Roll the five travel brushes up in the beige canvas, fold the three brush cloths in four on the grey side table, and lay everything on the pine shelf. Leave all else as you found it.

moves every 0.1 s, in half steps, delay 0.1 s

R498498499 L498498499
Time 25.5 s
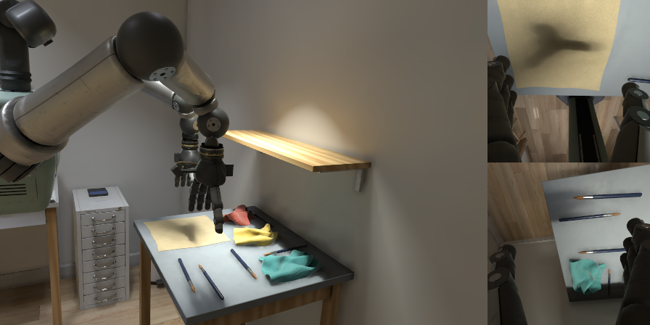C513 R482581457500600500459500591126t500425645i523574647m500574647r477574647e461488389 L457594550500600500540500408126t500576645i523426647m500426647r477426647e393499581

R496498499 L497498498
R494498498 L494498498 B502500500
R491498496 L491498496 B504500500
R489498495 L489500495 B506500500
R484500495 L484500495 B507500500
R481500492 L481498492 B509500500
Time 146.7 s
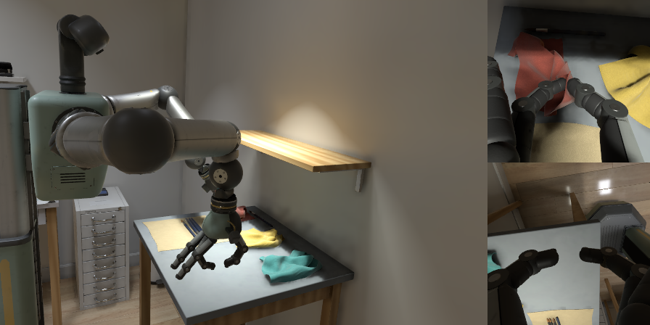C513 R492606439500600500409500459022t500480629i523602629m500519630r477602629e461522375 L495611579561573530544500410000t500506646i523414642m500491648r477412641e422518614

L467456481501504498500e493462493
L469456482502502497500e496466492
L470452483501502496500e494464491
L473450482501504496500e491450485
L478448483e490442479
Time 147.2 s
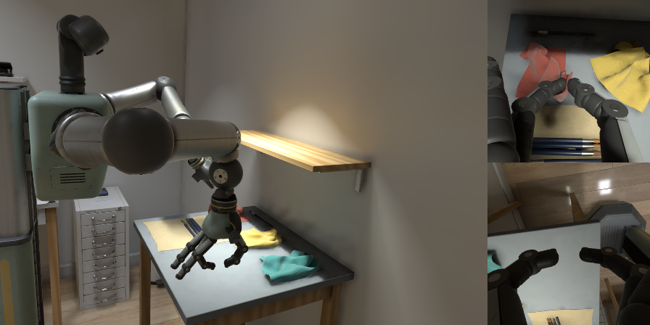C513 R492606439500600500409500459022t500480629i523602629m500519630r477602629e461522375 L487599574564571529541500409000t500506646i523414642m500491648r477412641e420509612

L482448483501504498500e488444475
L487446484502504497500e484444477
L490444486e479442477
L491444485499504497500e476450482
L491446485501504496500
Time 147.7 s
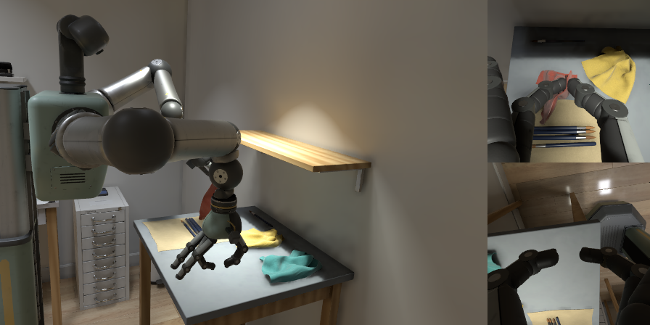C513 R492606439500600500409500459022t500480629i523602629m500519630r477602629e461522375 L483585570567569528538500408000t500506646i523414642m500491648r477412641e415492606

L490446486502504497500
L490446486502504497500
L490444486e468458486
L490446486501504496500e462450478
L492446480e467456478
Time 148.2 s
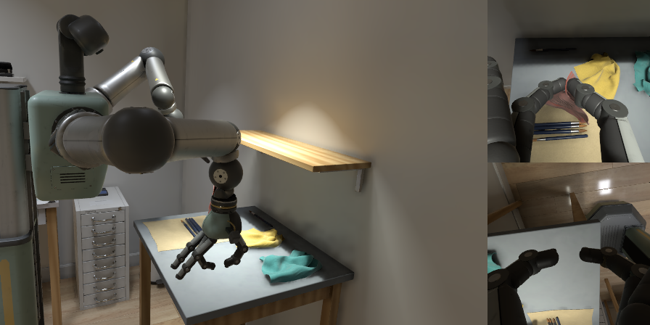C513 R492606439500600500409500459022t500480629i523602629m500519630r477602629e461522376 L481570566570567526535500406000t500506646i523414642m500491648r477412641e408482603

L493450474502504497500e480470482
L500460464501506496500e493478478
L505472456501508496500
L507482449501508496500t500473483
L508488448501508496500
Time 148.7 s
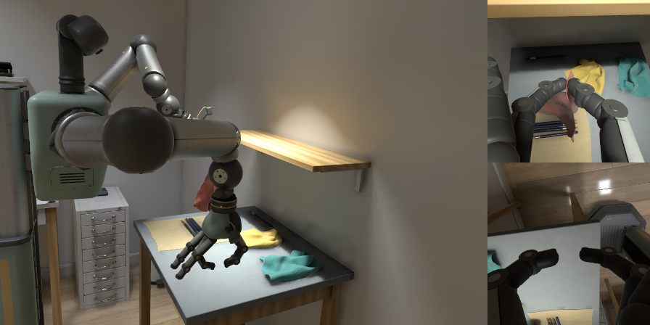C513 R492606439500600500409500459022t500480629i523602629m500519630r477602629e461522376 L481558557574563523530500405000t500506646i523414642m500491648r477412641e403473596

L509490446501508496500
L509492446501508496500
L509492446501508496500
L508492448501508496500
L509492446501508496500e517492456
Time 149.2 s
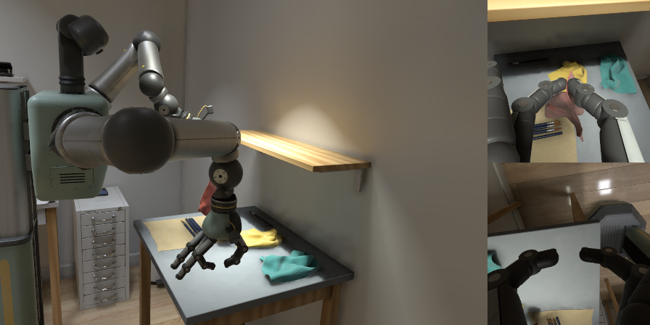C513 R492606439500600500409500459022t500480629i523602629m500519630r477602629e461522376 L484556542577561518523500403000t500506646i523414642m500491648r477412641e409471585

L508492448501508496500
L506492454499506497500
L505492460501506498500
L504494469501504498500
L503496478499504497500
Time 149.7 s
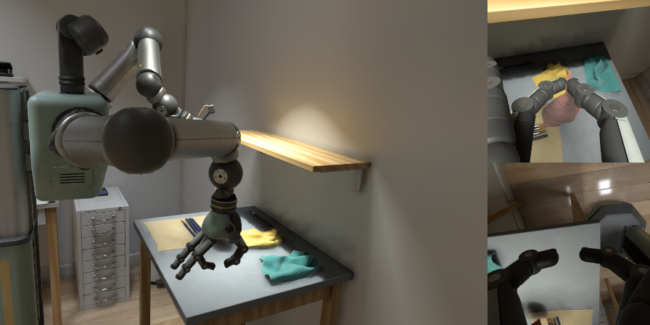C513 R492606439500600500409500459022t500480629i523602629m500519630r477602629e461522376 L487554528580558514517500401000t500506645i523413642m500491648r477412641e413469575

L500496488
hold
hold
Lm500541471
hold
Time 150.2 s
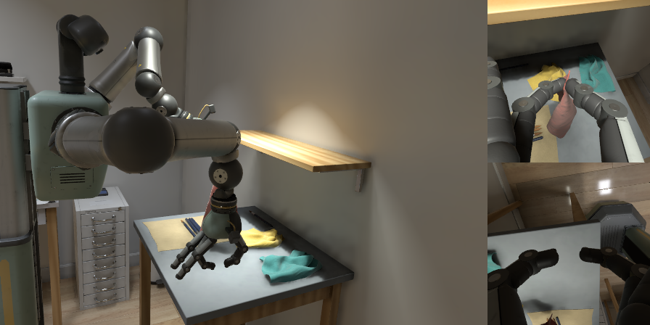C513 R492606439500600500409500459022t500480629i523602629m500519630r477602629e461522376 L488554525581558513515500401000t500504644i523413642m500491648r477412641e414469573

hold
hold
hold
hold
hold
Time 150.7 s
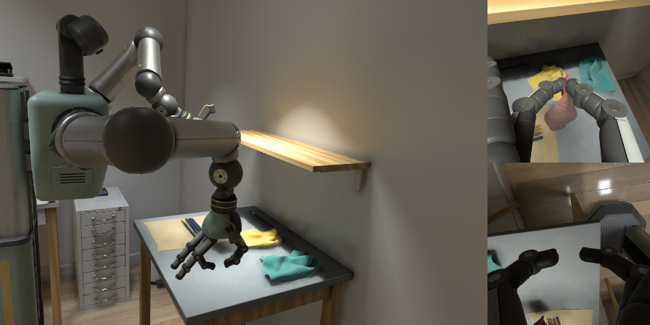C513 R492606439500600500409500459022t500480629i523602629m500519630r477602629e461522376 L488554525581558512515500401000t500504644i523413642m500491648r477412641e414469573

hold
hold
hold
hold
hold
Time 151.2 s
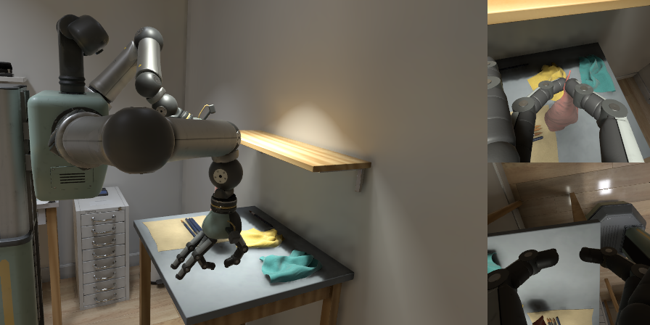C513 R492606439500600500409500459022t500480629i523602629m500519630r477602629e461522376 L488554525581558512515500401000t500504644i523413641m500491648r477412641e414469573

hold
hold
hold
hold
hold
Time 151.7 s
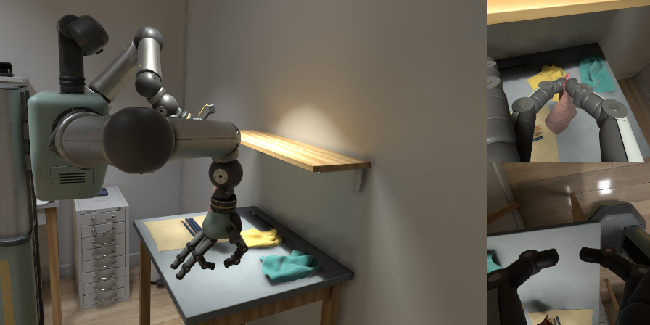C513 R492606439500600500409500459022t500480629i523602629m500519630r477602629e461522376 L488554525581558512515500401000t500504644i523413641m500491648r477412641e414469573

hold
hold
hold
hold
hold
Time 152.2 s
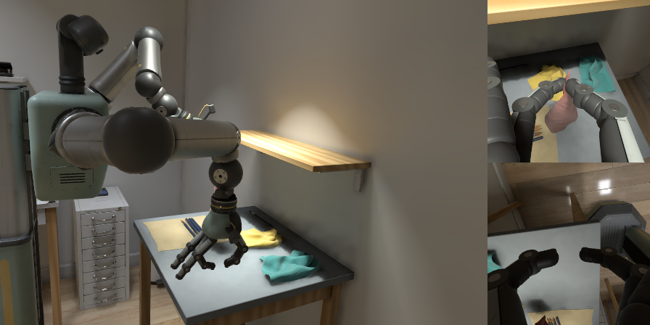C513 R492606439500600500409500459022t500480629i523602629m500519630r477602629e461522376 L488554525581558512515500401000t500504644i523413641m500491648r477412641e414469573

hold
hold
hold
hold
hold
